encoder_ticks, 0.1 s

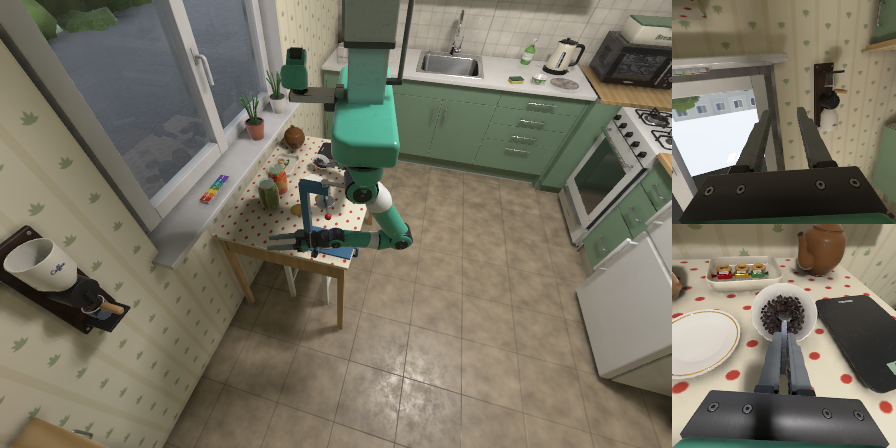R joints 92 2 73 -116 58 -90, 174 -567 53, 75 -44 -49, -51 -86 0, 8. L joints 6 -38 136 5 -14 -5, 318 228 285, 99 8 -10, -8 100 0, 38. Torso joints 324. Base. Camera 27 908 1174, 5 -66 -75, -100 -7 0
3091,2065,2882,731,2704,1023,8,2118,1617,3595,2110,1889,1987,38,324,0,0,2048

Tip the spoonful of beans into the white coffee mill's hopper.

3115,2073,2815,827,2708,915,0,2117,1617,3595,2109,1889,1988,38,324,0,0,2048
